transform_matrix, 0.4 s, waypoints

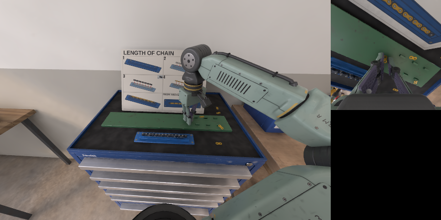R 603 -114 32, 3 -6 -100, 42 -91 6, 9. Base. Head -1 37. Camera 243 -2 353, 80 -2 -60, -2 -100 0
matrix: 0.908 0.417 0.026 0.603 0.418 -0.907 -0.055 -0.114 0.000 0.061 -0.998 0.032; gripper: 0.009
base: 0.000 0.000 0.000
head: -0.020 0.648

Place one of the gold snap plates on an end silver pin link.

matrix: 0.908 0.418 0.026 0.603 0.419 -0.906 -0.056 -0.114 0.001 0.062 -0.998 0.030; gripper: 0.010
